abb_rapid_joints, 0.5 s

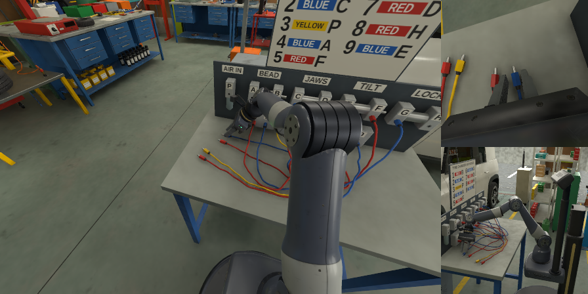R joints -20 44 62 37 66 -86, 571 312 33, -2 57 -82, 100 4 0, 27. Torso joints 325. Base. Camera 18 178 531, 66 20 -73, 29 -96 0
MoveAbsJ [-19.6,44.3,62.4,36.6,66.3,-85.8], vmax, fine, tool0;
g_MoveTo 26.7;
Set_torso [325.2];
Set_base [0.0,0.0,0.0];

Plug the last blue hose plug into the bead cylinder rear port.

MoveAbsJ [-19.4,44.7,64.3,37.1,64.0,-86.9], vmax, fine, tool0;
